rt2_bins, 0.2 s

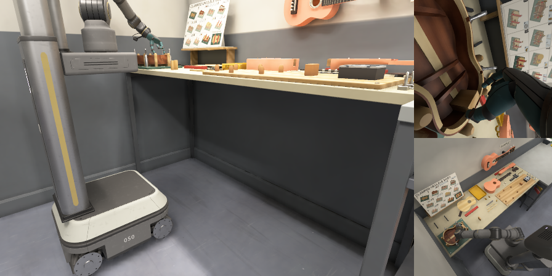R 486 292 896, 0 -48 -88, 100 0 1, 37, tips 13 5 104, 13 73 105, 5 37 62. Base. Camera -268 -1127 877, 59 74 -32, 78 -62 -1

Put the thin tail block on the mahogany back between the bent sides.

0 128 128 147 128 128 128 139 128 128 128 128 128 128 128 128 128 128 128 128
